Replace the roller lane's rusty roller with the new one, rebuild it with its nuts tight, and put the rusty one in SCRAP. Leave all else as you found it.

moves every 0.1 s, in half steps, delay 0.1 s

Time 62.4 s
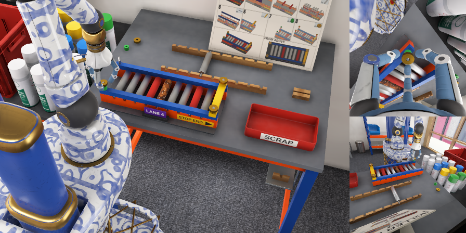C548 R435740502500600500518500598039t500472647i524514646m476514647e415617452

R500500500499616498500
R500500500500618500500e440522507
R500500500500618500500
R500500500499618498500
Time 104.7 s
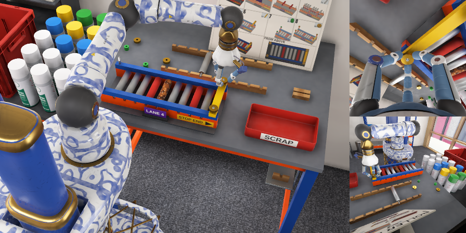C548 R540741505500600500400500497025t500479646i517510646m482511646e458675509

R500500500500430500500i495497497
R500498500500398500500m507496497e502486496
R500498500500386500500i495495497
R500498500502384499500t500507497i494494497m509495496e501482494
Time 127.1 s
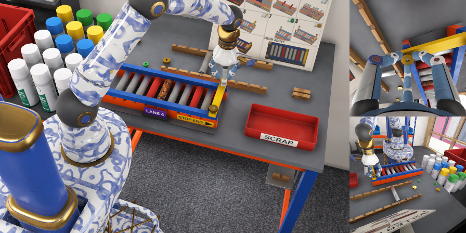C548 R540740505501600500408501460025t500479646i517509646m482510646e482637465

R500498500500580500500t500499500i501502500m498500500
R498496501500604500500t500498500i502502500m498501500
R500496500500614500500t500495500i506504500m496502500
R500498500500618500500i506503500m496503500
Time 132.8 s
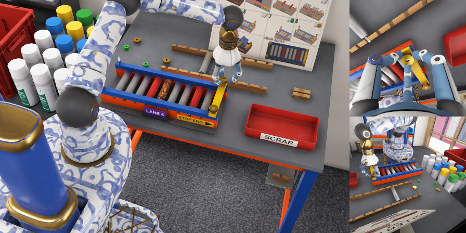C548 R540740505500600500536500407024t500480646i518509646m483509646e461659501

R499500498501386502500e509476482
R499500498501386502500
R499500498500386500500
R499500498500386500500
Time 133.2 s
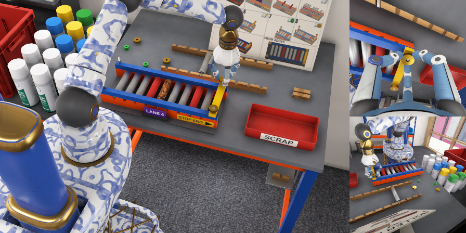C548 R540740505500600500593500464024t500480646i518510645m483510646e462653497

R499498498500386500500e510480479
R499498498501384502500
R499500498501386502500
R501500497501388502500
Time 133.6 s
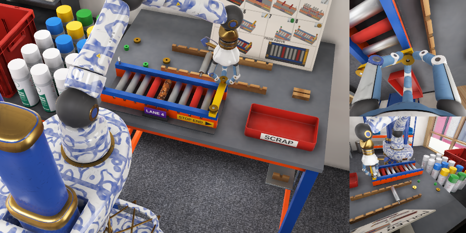C548 R540740505500600500589500546024t500481646i517510645m483510646e465648492

R499498498500386500500e512482478
R499500498502386499500
R499500498503384501500
R500498500501386502500
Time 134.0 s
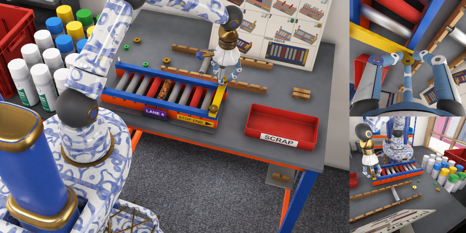C548 R540740505500600500524500597024t500481646i517511645m482510646e468644487

R500500500500388500500m512493494e513488479
R500500500500388500500
R500500500500386500500
R500500500501386502500
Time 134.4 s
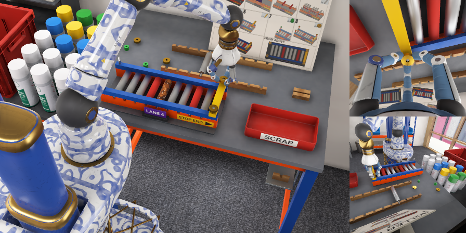C548 R540740505500600500444500583024t500480646i517510645m482510646e471641482

R500500500501386502500e513490477
R500500500502388499500
R499500498502390499500
R499498498501404502500
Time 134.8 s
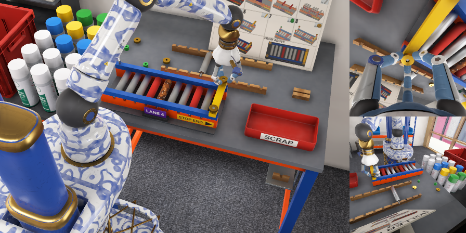C548 R540740505500600500401500515024t500480646i517510645m483510646e474639476

R500500500501420502500e521496467
R499500498500432500500e531494450
R499498498500456500500e527494455
R500498500500484500500
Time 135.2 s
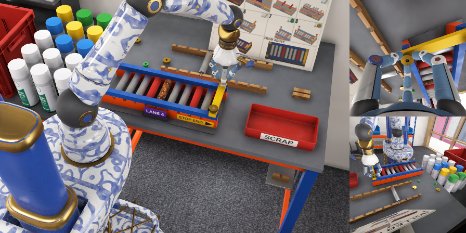C548 R540740505500600500407500462024t500480646i517509645m482509646e479637468

Rt500509496i491496497
Rt500505498i495498499m508496497
R500498500
R499480498i494498498
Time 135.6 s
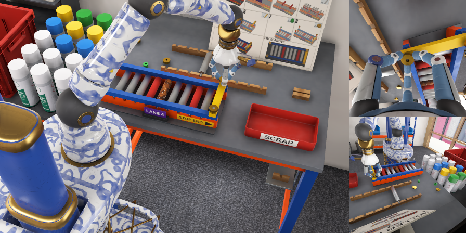C548 R540740505500600500410500456024t500480646i518510646m482510646e481637466

R500458500500502500500i494498497e495486479
R502454506500518500500
R506464513500540500500
R510488522500562500500t500506497i493497497m509494496
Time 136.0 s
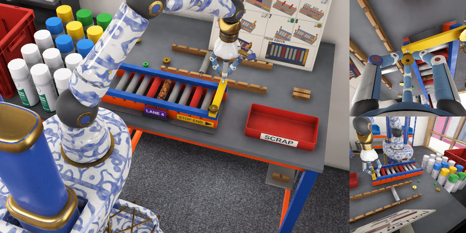C548 R540732506500600500407500464024t500480646i518510646m482510646e480635464

R513508530500580500500t500507496i491496496m510494495
R514522532500588500500t500508496m511493494
R513524530500590500500t500508497i490495496
R513524530500592500500
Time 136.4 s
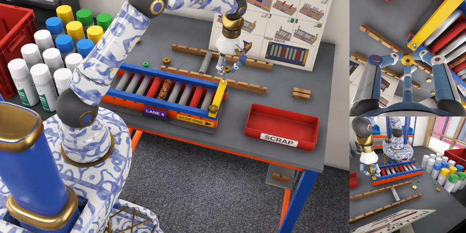C548 R543734512500600500402500522024t500481645i517510646m483510646e480639470

R513524530500592500500
R513526530499592498500
R515526529499590498500
R515526529499592498500
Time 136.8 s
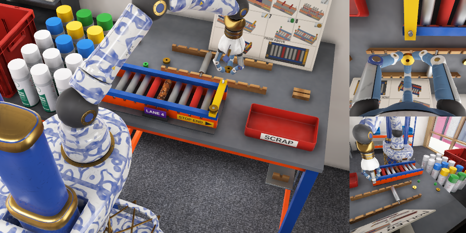C548 R546740519500600500438500578024t500480645i517510646m482510646e482646477

R513524530500592500500
R513524530500592500500
R513526530499592498500
R515526529499590498500e501548533
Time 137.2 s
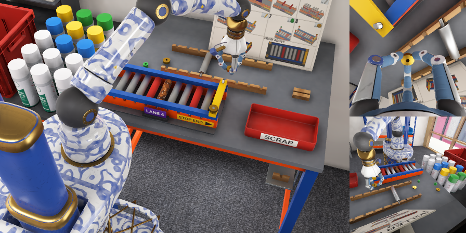C548 R548745525499600499501501600024t500480645i517510646m482510646e483655484

R515524529502590499500
R513524530502592499500
R513526527499592498500
R513528527499592498500
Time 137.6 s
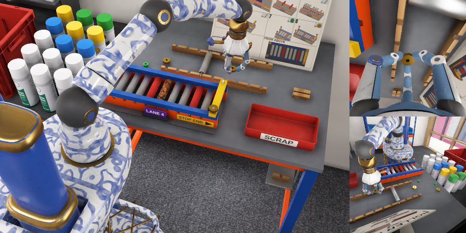C548 R551751531499600500563501578024t500480645i517510646m482510646e484665490

R512528525502590499500
R509530520502580499500
R507530514500566500500
R506520508500540500500
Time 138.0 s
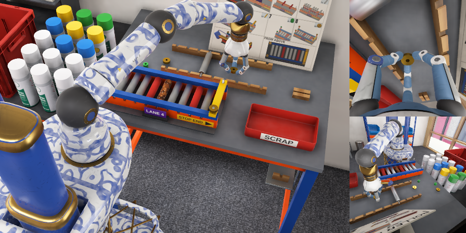C548 R553757536500600500596501527024t500480645i517510646m482510646e486676493

R502508503
R500500500t500506498i492496497m509494496
Rt500505498i494498497m508496496
Rm508496497
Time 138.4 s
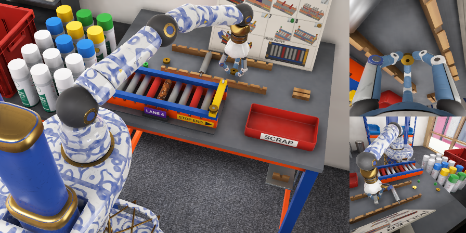C548 R554759537499600500599501515024t500480646i517510646m482509646e487680493

R500506500
R499514498
R501514497
R500510500
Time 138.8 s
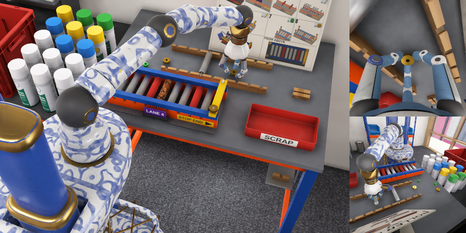C548 R553761537499600500599501515024t500480646i517510645m482510646e487681493

hold
R500502500
hold
hold
R500500500500494500500t500504498i495497498m507496497
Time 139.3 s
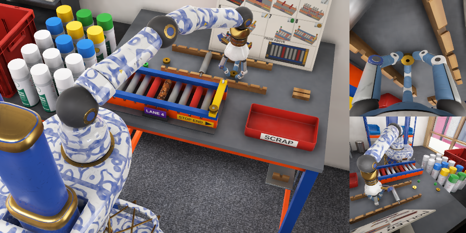C548 R554762537500600500599500515024t500480646i517510645m482510646e488681493

R500500500500488500500t500501499i498499499m503498499
R500500500500486500500t500499500i501500500m499500500
R500498500500488500500t500499500i501501500m499501500
R500500500500492500500t500498500i501501500m498501500
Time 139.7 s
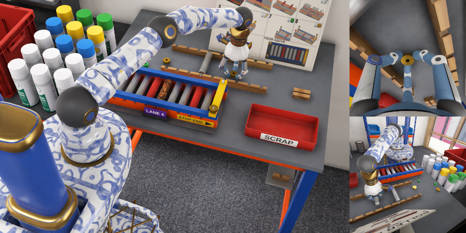C548 R554762537500600500597500523027t500479646i518510646m481510647e488681493

R500500500t500498500i502502500m498501500
Rt500496500i504503500m496503500
Rt500496501m496503500
Rt500496501i503502501
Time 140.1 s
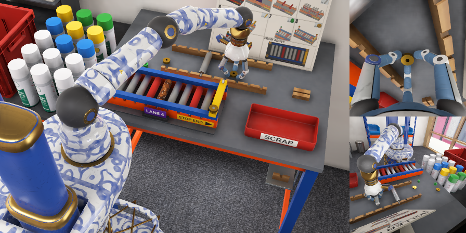C548 R554762537500600500597500525034t500475646i521513646m478512647e488681493

R500496500i502501501
R500474500
R499452498i501500500
R497438495500510500500
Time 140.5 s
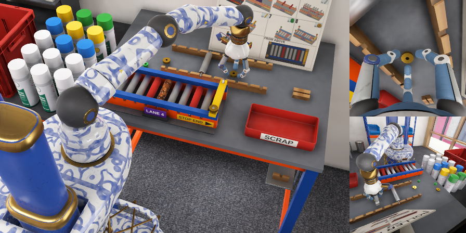C548 R554759537500600500597500525039t500473647i523514647m476514647e488680493

R495438489500524500500
R492442481500548500500
R489446473500572500500
R485452464498586501500e466452506
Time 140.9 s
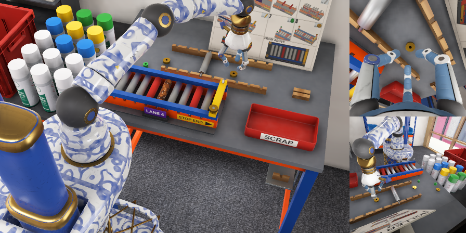C548 R553747535500600501600500507039t500472647i524514646m476514647e485670492

R484458455497590499500
R481464450497594499500
R479468444498598501500
R477474441498600501500
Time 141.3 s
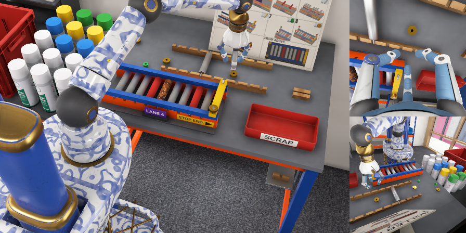C548 R549737524500600501577500436039t500472647i524514646m476514647e476659493

R476480439498598501500
R474484436498600501500
R474488433498602501500e463478506
R475492435497600502500
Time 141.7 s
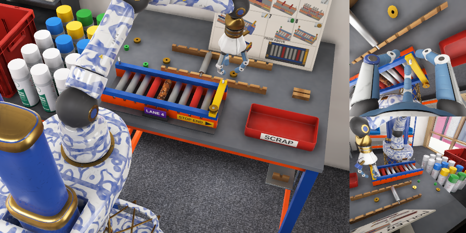C548 R544733511500600501514501401039t500472647i524514646m476514647e468650492

R474494436497600502500
R474496433496600501500
R475498435496600501500
R476498436498600501500
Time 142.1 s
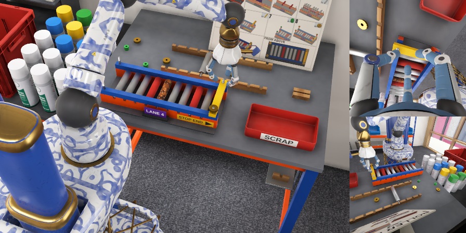C548 R539732496500600501443501418039t500472647i524514646m476514647e461646493

R475498435498602501500e479502512
R474498433498600501500e481508515
R476500436498598501500
R477504441497592502500
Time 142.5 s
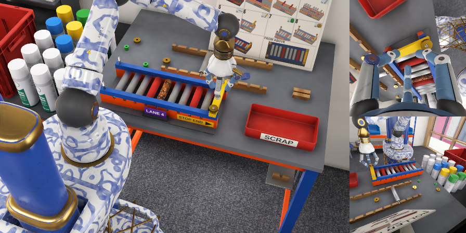C548 R534732484500600501405501470039t500472647i524514646m476514647e457646494

R479506444497584502500e496518515
R484508462498558501500e498530523
R491508480498528501500e501534523
R497506492498510501500e501524516
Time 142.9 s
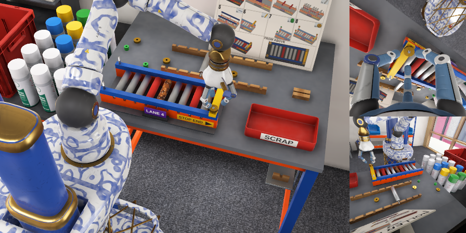C548 R530733473500600501404500528039t500472647i524514646m476514647e455649498

R501502497
hold
R500500500500500500500
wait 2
R499512498
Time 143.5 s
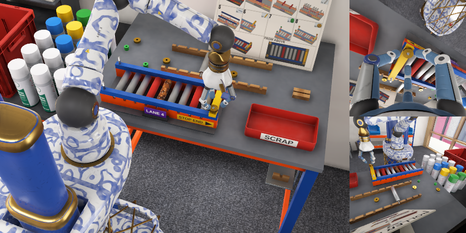C548 R530734472500600500405500532039t500472647i524514646m476514647e455652500

R497526499500498500500
R498528501
R498522501
R499516498
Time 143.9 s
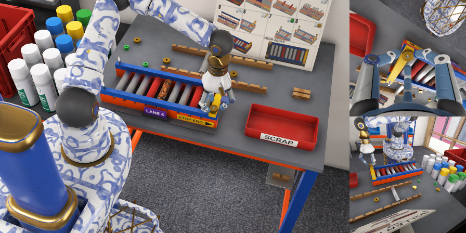C548 R529738472500600500405500531039t500472647i524514646m476514647e456654500

R500512500
R500506500
hold
hold
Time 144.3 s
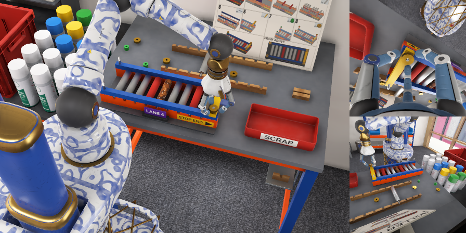C548 R529741472500600500405500531039t500472647i524514646m476514647e457655501

hold
Rt500505500i496498500m504497500
R500500500
Rt500505500i496498500m505497500
Rt500505500i496498500m505498500
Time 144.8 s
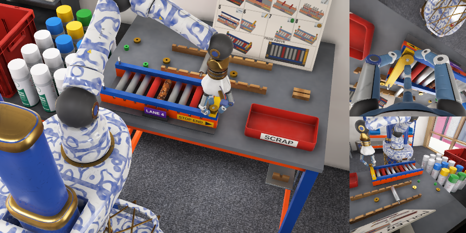C548 R529741472500600500405500531033t500476647i522513647m478512647e457655501

Rt500502500i498499500m502499500
Rt500503498i496498498m504498498
Rt500506497i493496497m508495496
Rt500508496i491495495m510494494
R500498500500474500500i492495496m510494495
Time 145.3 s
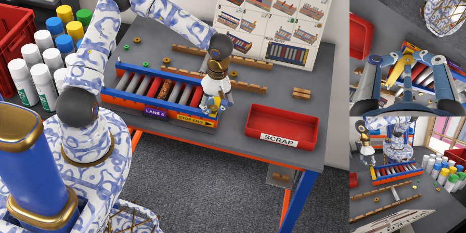C548 R529741472500600500405500531025t500479646i517510646m482510646e457655501

R500498500500428500500t500507498i494497498m508496497
R500498500500396500500e503470479
R500498500502388499500t500508497i493495497m509495496
R497498499503384501500i492494496m511494495
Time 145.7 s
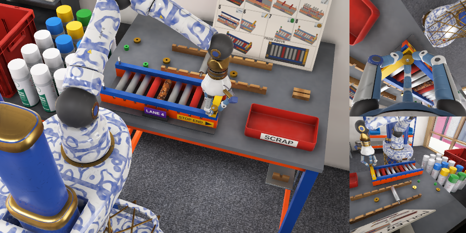C548 R529741472500600500400500498024t500479646i517510646m482510646e457651498

R497498499500386500500t500509496i491493495m512494494
R498498501500386500500t500510496e504468471
R498498501500384500500i491495496
R499498498503384501500m511494495
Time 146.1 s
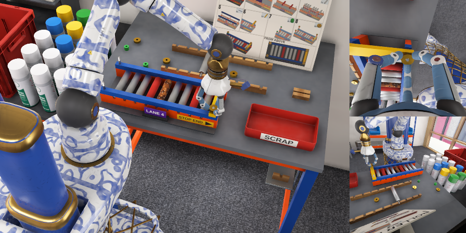C548 R529741472500600500435500424024t500479646i517509645m483509646e458643491

R499498498503386501500
R499500498500386500500e508472466
R499498498500384500500
R499498498500384500500
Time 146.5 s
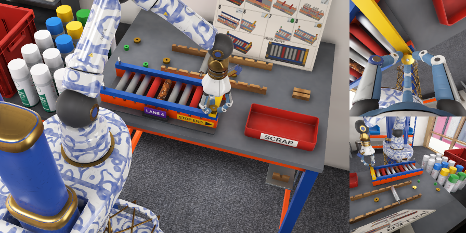C548 R529741472500600500514500401024t500480646i517510646m483510646e460636483

R499500498503386501500
R499498498501386502500
R499498498500384500500e509484467
R499500498500386500500
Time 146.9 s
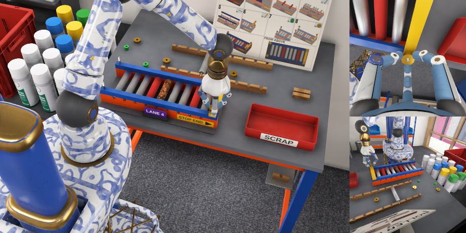C548 R529741472500600500589500455024t500480646i517510646m483510646e463631475

R499500498501386502500i490494495m510494495
R499500498501384502500
R500500500503386501500
R500498500503386501500
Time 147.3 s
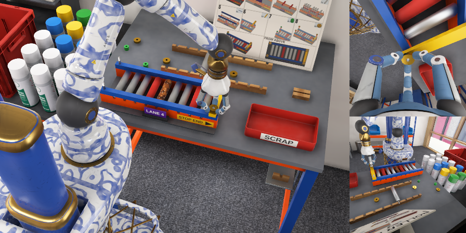C548 R529741472500600500593500537024t500480646i517510646m483510646e465628468

R500498500500384500500
R500500500500384500500
R500500500500386500500e509496477
R500500500501384502500
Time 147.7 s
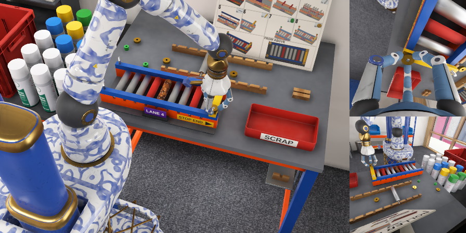C548 R529741472500600500534500594024t500480646i516510645m482510646e468626461

R500500500501384502500
R500500500503384501500
R500500500502386499500i491492495m512494494
R500500500500384500500
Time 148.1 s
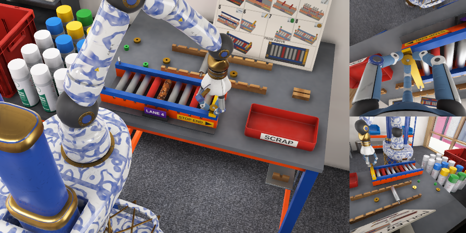C548 R529741472500600500452500588024t500480646i516510645m482509646e470625455

R497500499500386500500
R497500499501386502500
R499498498501386502500
R499500498500412500500
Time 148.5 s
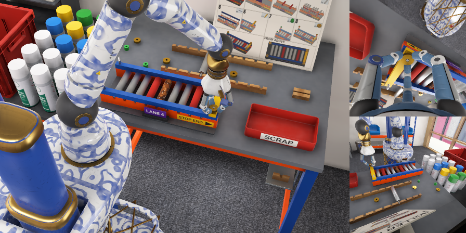C548 R529741472500600500405500531024t500480646i517509645m482509646e472625450

R499500498502456499500
hold
Ri491494496m511495495
hold
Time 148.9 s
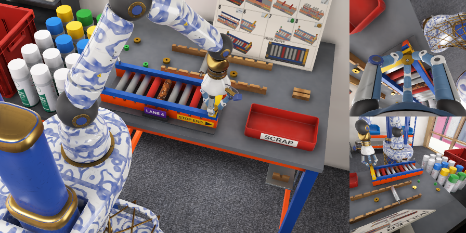C548 R529741472500600500402500480024t500480646i517509645m482509646e473624447

R498500501498506501500t500505498i496497498m506497498
R498500501498514501500t500499500i500500499m500499500
R500500500500526500500i501500500m499500500
R500500500500542500500t500499500i501501500m498501500
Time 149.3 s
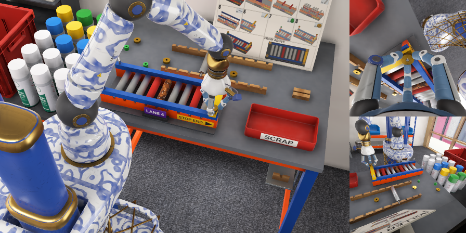C548 R529741472500600500401500484025t500479647i518509646m482510646e473625448

R501498502500566500500t500498500i501502500m498501500
R501496502500596500500t500497500i502502500m498501500
R500496500500612500500t500495500i504504500m496502500
R500496500498616501500m496502500
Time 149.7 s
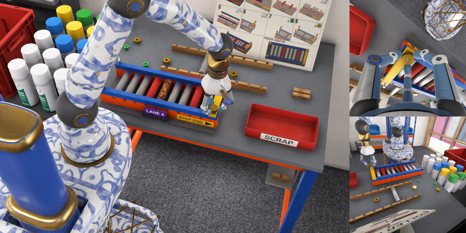C548 R529741472500600500402500522030t500477647i520511646m480511646e472625450

R500498500498618501500i503502501m497502500
R500500500499618498500
R500500500499620498500e488502532
R500500500498618501500
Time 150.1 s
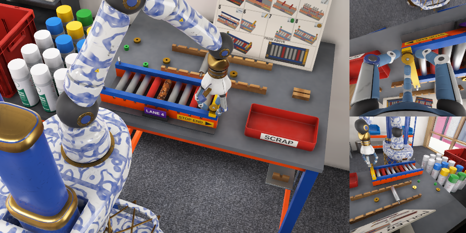C548 R529740472500600500463500593039t500472647i524514646m476513646e470625455

R500500500498616501500
R500500500500618500500
R498500501500618500500
R500500500498618501500
